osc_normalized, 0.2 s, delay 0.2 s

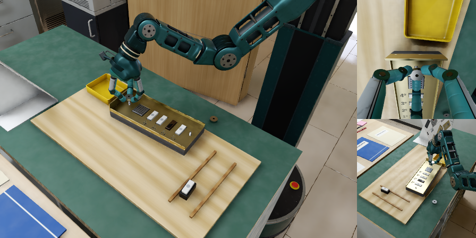R 505 -348 926, 0 0 -100, -91 42 0, 21, tips 0 -18 152, 16 10 152, -16 9 152. Base. Camera 1028 234 1591, -58 -42 -70, -62 78 4

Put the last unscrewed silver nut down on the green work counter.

[-0.136, 0.003, 0.043, 0.000, 0.000, 0.000, 0.92, 0.000, 0.000, 0.000, 0.000, 0.000, 0.000, 0.000, 0.000, 0.000, 0.000, 0.000, 0.000]
